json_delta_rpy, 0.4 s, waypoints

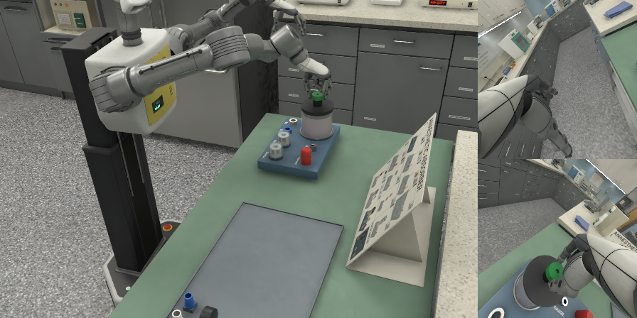R 635 181 191, -1 1 -100, 100 6 -1, 18, tips 15 27 134, 17 75 135, 7 49 68, -11 46 60. L 443 540 274, -1 0 -100, -93 -36 1, 104, tips 9 10 133, 25 -112 135, 7 -113 135, -11 -113 131. Base. Camera 888 -1303 954, -29 77 -56, 95 31 -7

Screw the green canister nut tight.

{"right": {"position": {"x": 0.2, "y": 0.5, "z": 0.8}, "rotation": {"roll": -0.2, "pitch": -0.2, "yaw": -6.9}, "grip": 0.03, "thumb": {"thumb_x": 3.0, "thumb_y": 30.1, "thumb_z": -10.5}, "index": {"index_x": 4.0, "index_y": -31.4, "index_z": -12.0}, "middle": {"middle_x": 0.0, "middle_y": -0.4, "middle_z": 0.3}, "ring": {"ring_x": 0.0, "ring_y": -0.3, "ring_z": 0.1}}, "left": {"position": {"x": 0.1, "y": 0.0, "z": 0.0}}}
